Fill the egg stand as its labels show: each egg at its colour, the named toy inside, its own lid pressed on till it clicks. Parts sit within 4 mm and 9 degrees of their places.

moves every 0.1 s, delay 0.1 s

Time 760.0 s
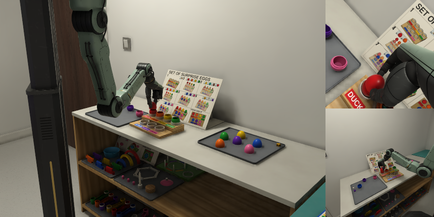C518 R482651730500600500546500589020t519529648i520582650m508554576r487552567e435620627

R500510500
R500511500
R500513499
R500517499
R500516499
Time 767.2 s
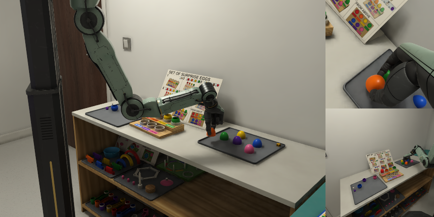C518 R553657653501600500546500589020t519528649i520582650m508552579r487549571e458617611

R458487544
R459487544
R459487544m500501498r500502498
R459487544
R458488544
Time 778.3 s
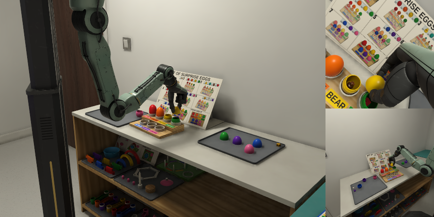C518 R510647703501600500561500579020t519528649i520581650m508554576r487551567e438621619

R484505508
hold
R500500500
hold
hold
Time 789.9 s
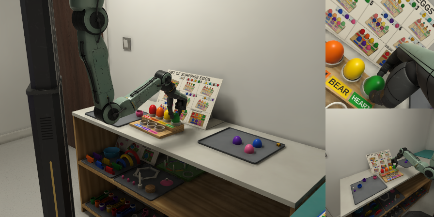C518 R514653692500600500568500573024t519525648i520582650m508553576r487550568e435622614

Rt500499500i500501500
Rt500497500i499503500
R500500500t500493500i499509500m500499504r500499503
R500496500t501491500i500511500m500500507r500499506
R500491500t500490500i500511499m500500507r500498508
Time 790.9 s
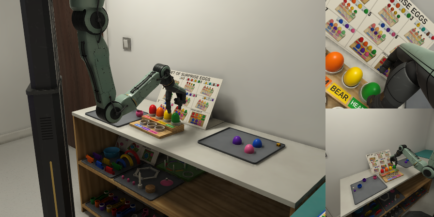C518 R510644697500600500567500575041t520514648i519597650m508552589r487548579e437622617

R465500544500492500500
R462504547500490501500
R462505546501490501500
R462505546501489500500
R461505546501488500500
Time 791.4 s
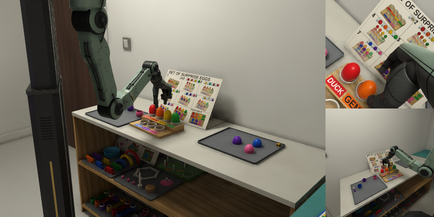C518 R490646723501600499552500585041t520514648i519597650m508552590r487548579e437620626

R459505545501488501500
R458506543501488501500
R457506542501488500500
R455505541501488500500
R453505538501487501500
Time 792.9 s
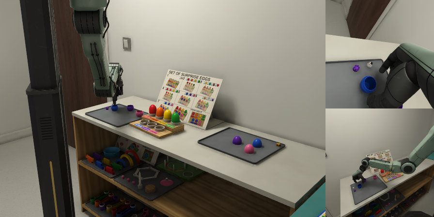C518 R418660778501600499496501600041t520514648i519597650m508552590r487548579e424606662

hold
hold
hold
R500511500t500502500i500498500
R500520500t500505500i500495500
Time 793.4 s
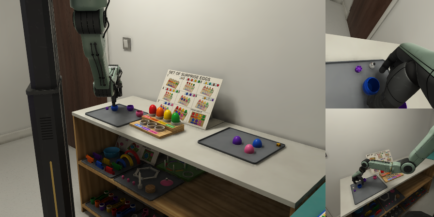C518 R418662778500600500496500600041t520514648i519597650m508552590r487548579e424606662

R500517499t500505500
R500509500t500505500i500495500
R500504500t500504500i500495500
Rt500504500
Rt500503500i500496500
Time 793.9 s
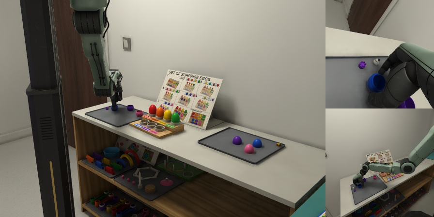C518 R418667778500600500496500600029t519522648i520589650m508552590r487548579e424606662

Rt500503500i500496500
Rt500504500i500496500
Rt500504500i500496500
Rt500501500i500499500
Rt501506499i501494499m500500498r500500498
Rt501511498i502488498m500500496r500500496
Rt501513498i502487498
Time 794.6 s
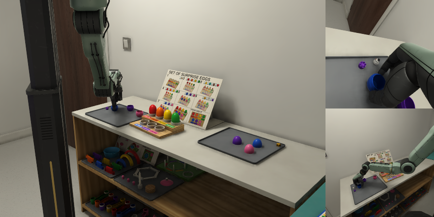C518 R418667778500600500496500600024t520525648i520586650m508552588r487548577e424606662

R501498499t500514497i501486497m500500496r500500496
R503490497m500500496r500500497
R506481492m500500496r500500497
R514478481500499500500m500500496r500501497
R524479469
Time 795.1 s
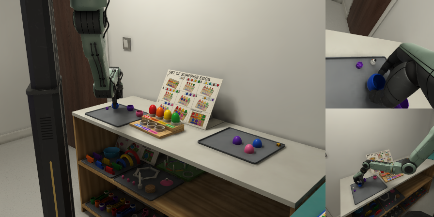C518 R421661774501600501496499600023t520526648i520585650m508552581r487549572e425609658

R530486461499499501500m500500496r500501497
R531493459499498501500
R532498458499498500500m500501497r500501497
R532500458
R532500458499498500500
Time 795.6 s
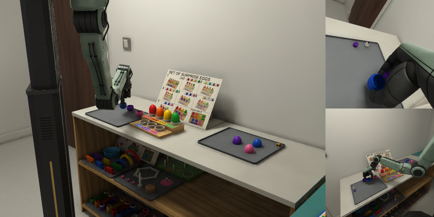C518 R438656752500600501493499600024t520526648i520585650m508553577r487550568e430617639

R532500457m500501499r500502499
R532500457499498500500
R532500458499498500500
R533500458499498499500
R533500458
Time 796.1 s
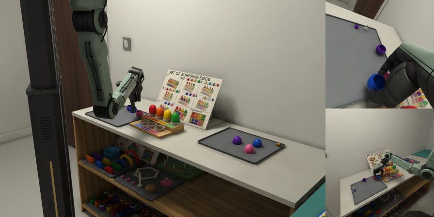C518 R456656728500600501489499599024t520526648i520585650m508554576r487552567e431622622

R532502458499499500500
R530503460499498500500
R524506469
R517509478
R509506489
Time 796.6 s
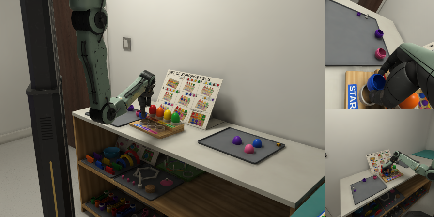C518 R470658709500600501487499599024t519526648i520585650m508554576r487552567e429623613

hold
hold
hold
R501508499
R502515499
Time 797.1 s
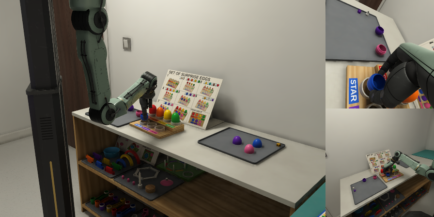C518 R470660709500600500487500599024t519526648i520585650m508554576r487552567e429623612

R501513499
R500508500
R500504500
hold
hold
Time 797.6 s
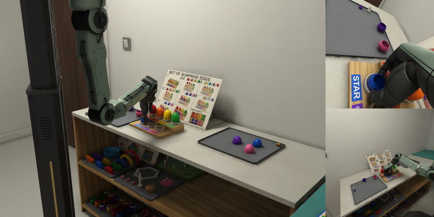C518 R471664708500600500487500599024t519526648i520585650m508554576r487552567e429623612

Rt500507499i501493499
R500501500t500499500i500499500
Ri500501500
hold
Rt500499500i500501500
R500500500i500501500
R500497500t500495500i500505500m500500501r500500501
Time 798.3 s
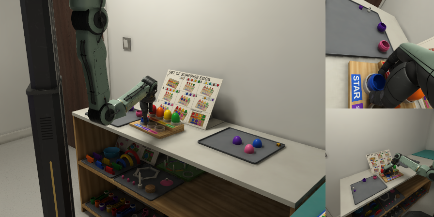C518 R471664708500600500487500599028t519524648i519587650m508554576r487552567e429623611

R500492500t500492500i500509500m500499506r500498505
R500484500t500492500i500509500m500499507r500498506
R499479502m500500507r500499506
R494482515m500500507r500499506
R488488530m500499506r500499506
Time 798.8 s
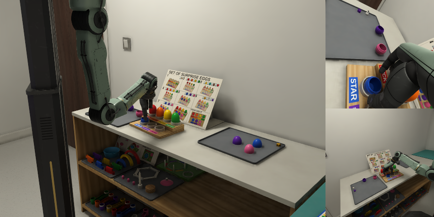C518 R470657710500600500487500599041t519515648i519597650m508553584r487550574e430623614

R484495542r500498505
R481500549m500500502
R480501551
R480502550m500500501
R480502550
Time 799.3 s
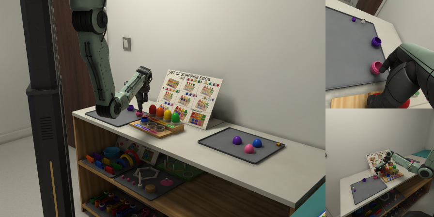C518 R461655734500600499487501599041t519514648i519598650m508553589r487548580e435619632

R480502550
R480503550
R480503551
R481504550
R482505547
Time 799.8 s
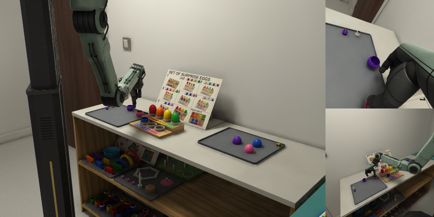C518 R449657763500600499487501599041t519514648i519598650m508552590r487548580e436610654

R485508538
R490509526
R495506512
hold
R501501499
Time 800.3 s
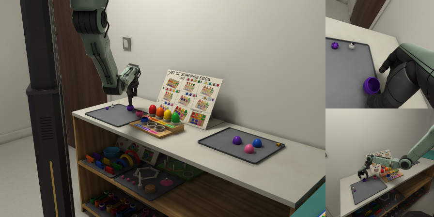C518 R443660778500600499487501599041t519514648i519598650m508552590r487548580e436604664

hold
R500502500t500502500i500498500
R500510500t500505500i500495500
R501518500i500495500
R501517500t500505500i500495500
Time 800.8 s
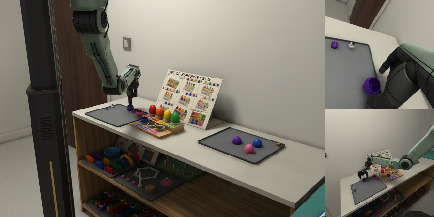C518 R443664778500600500487500599037t519517648i519594650m508552590r487548580e436604664

R500510500t500504500i500495500
R500504500i500495500
Rt500503500i500495500
Rt500503500i500495500
Rt500503500i500495500
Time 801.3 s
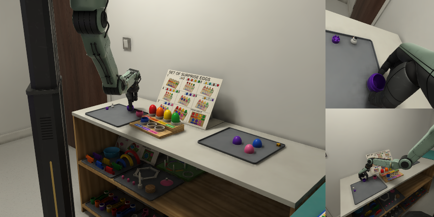C518 R444667778500600500487500599028t519523648i520587650m508552589r487548580e436604664

Rt500504500i500495500
Rt500502500i500498500
Rt501507499i501493498m500500498r500501498
Rt501512498i502488497m500500496r500500496
R500499499t501513498i502487497
R501490498t501514498i502487498m500500496r500500496
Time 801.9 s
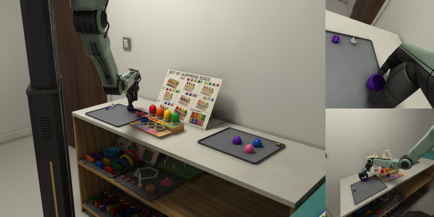C518 R444667778500600500487500599024t520525648i520584650m508552587r487548577e436604664

R502480495m500500496r500500497
R507473484m500500496r500500497
R513471472i501486497m500500496r500501497
R519477461
R523485452m500500496r500501497
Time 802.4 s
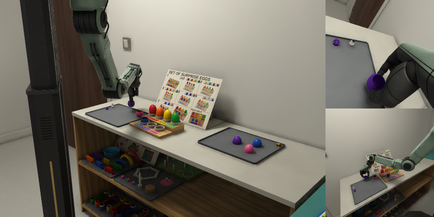C518 R448655769500600501487499599024t520525649i520584650m508552580r487549572e436610654

R525492446
R525495445m500501497r500501497
R525497445
R526497445
R526497445m500501499r500501499
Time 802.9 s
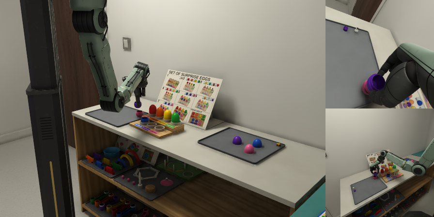C518 R461651739500600501488499599024t520525649i520584650m508553576r487550568e436619631

R526498446
R526499446
R526500445
R524505448
R521513453
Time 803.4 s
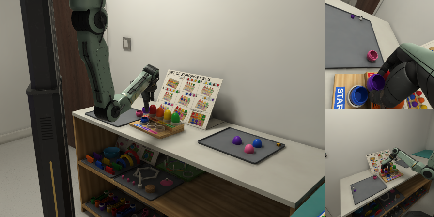C518 R476650709500600501487499599025t520525649i520584650m508554576r487551567e432622615

R515519467
R509522483
R504516494
hold
hold
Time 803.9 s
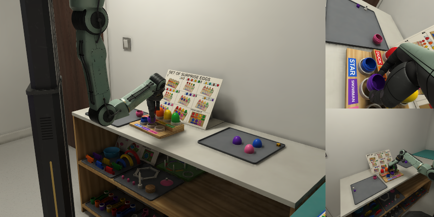C518 R481658697500600500487500599025t520525649i520584650m508554576r487551567e429623610

hold
R501507499
R501515498
R501513498
R500507499
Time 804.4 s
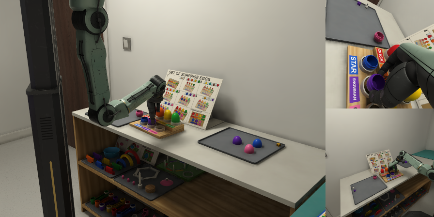C518 R481662696500600500487500599025t520525649i520584650m508554576r487551567e429623609

R500503500
R500501500
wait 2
R500500500t500507499i501493499
R500501500t499500500i500499500
Rt500499500i500501500
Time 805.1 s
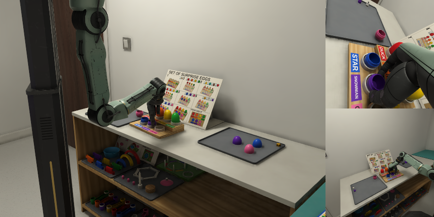C518 R482664696500600500487500599026t519525649i520585650m508554576r487551567e428623609

hold
Rt500499500i500501500
Ri500501500
R500497500t500495500i500505500m500500501r500500501
R500493500t500493500i500509500m500499506r500498506
R500485500t500491500i500510500m500499507
R499479502t500495500m500500507r500499506
